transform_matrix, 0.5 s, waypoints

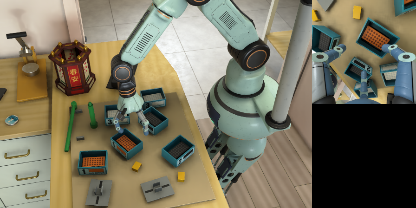R 435 107 105, -12 17 -98, 54 -82 -21, 96, tips 0 -56 147, 48 28 147, -48 28 147. Base. Camera 524 940 1046, -14 -70 -70, -98 19 1
matrix: 0.836 0.536 -0.122 0.435 0.549 -0.819 0.166 0.107 -0.011 -0.206 -0.979 0.105; gripper: 0.096; thumb: 0.000 -0.056 0.147; index: 0.048 0.028 0.147; middle: -0.048 0.028 0.147
base: 0.000 0.000 0.000

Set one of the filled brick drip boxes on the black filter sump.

matrix: 0.830 0.558 -0.005 0.471 0.558 -0.830 0.005 0.134 -0.001 -0.007 -1.000 0.092; thumb: 0.000 -0.056 0.146; index: 0.049 0.028 0.147; middle: -0.049 0.028 0.147
